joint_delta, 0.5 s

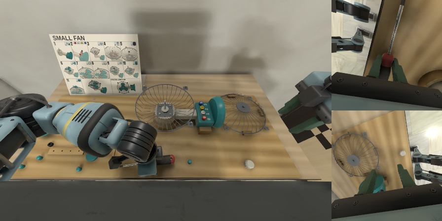R joints 115 78 -68 130 -80 103 -33, 374 -350 228, 1 1 -100, -100 7 -1, 52. L joints 101 24 -93 133 69 -90 26, 299 49 52, 0 -6 -100, 99 12 0, 26. Torso joints 364. Base. Head 0 55. Camera 202 0 514, 58 0 -82, 0 -100 0

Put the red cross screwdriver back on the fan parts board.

R500500500500500500501500 L484499481487472508493474
